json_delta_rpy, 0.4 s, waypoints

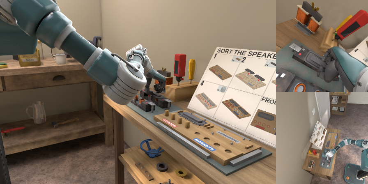R 586 -14 40, 0 0 -100, 100 0 0, 7, tips 18 30 106, 18 61 108, 7 44 73, -10 41 65, -21 39 59. Base. Camera 58 -802 334, 46 84 -28, 88 -48 0

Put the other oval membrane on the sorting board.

{"arm": {"position": {"x": -0.5, "y": -0.1, "z": 4.0}, "rotation": {"roll": 0.0, "pitch": -0.1, "yaw": 0.0}, "grip": 0.00, "thumb": {"thumb_x": 0.9, "thumb_y": 12.4, "thumb_z": -5.3}, "index": {"index_x": 2.7, "index_y": -14.9, "index_z": -8.0}, "middle": {"middle_x": 0.0, "middle_y": 0.0, "middle_z": -5.0}, "ring": {"ring_x": 0.0, "ring_y": 0.0, "ring_z": -3.9}, "little": {"little_x": 0.8, "little_y": 0.0, "little_z": -3.9}}, "base": {"forward": 0.0, "left": -0.1, "turn_left": 0.0}}
